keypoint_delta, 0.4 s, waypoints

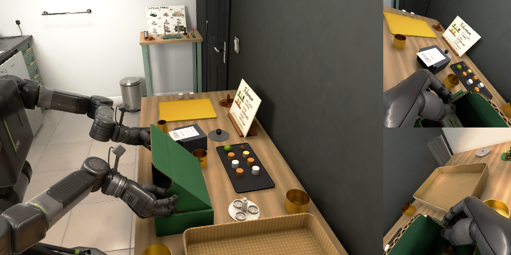R -75 583 596, 71 47 53, 49 21 -85, 0, tips 15 40 125, 21 55 125, 4 56 125, -12 53 121, -27 51 110. L -115 585 845, 82 48 -33, -25 -22 -94, 5, tips 15 -32 126, 22 -51 126, 4 -53 126, -13 -50 122, -27 -50 109. Base. Camera 731, -1 51 86, 100 3 0

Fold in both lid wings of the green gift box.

R501502499499501500495499508t500521491i499491496m501492497r501496498l500500500 L475501497493494472508506527t500513499i499478499m500485499r500484500l500482500 B500499500
